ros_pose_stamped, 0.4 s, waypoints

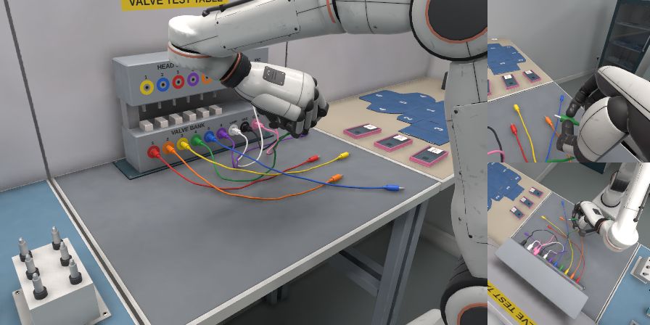R 524 -26 1007, 23 -46 -86, -72 -68 17, 0, tips 25 51 154, 26 79 156, 9 64 88, -14 61 80, -31 60 72. Base. Camera -83 460 1312, 77 -45 -45, -50 -87 1
pose: {position: {x: 0.5236, y: -0.0260, z: 1.0072}, orientation: {x: 0.894, y: -0.361, z: 0.201, w: 0.174}}
gripper: {position: 0.0000}
thumb: {thumb_x: 0.0252, thumb_y: 0.0507, thumb_z: 0.1539}
index: {index_x: 0.0262, index_y: 0.0787, index_z: 0.1556}
middle: {middle_x: 0.0093, middle_y: 0.0643, middle_z: 0.0885}
ring: {ring_x: -0.0142, ring_y: 0.0607, ring_z: 0.0796}
little: {little_x: -0.0313, little_y: 0.0597, little_z: 0.0722}
base: {forward: 0.0000, left: 0.0000, turn_left: 0.000}

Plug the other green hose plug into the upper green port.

pose: {position: {x: 0.6317, y: 0.0056, z: 1.0542}, orientation: {x: 0.962, y: -0.076, z: 0.220, w: 0.143}}
thumb: {thumb_x: 0.0262, thumb_y: 0.0591, thumb_z: 0.1509}
index: {index_x: 0.0281, index_y: 0.0707, index_z: 0.1526}
middle: {middle_x: 0.0093, middle_y: 0.0637, middle_z: 0.0888}
ring: {ring_x: -0.0147, ring_y: 0.0609, ring_z: 0.0795}
little: {little_x: -0.0303, little_y: 0.0590, little_z: 0.0724}
base: {forward: -0.0003, left: 0.0004, turn_left: 0.000}
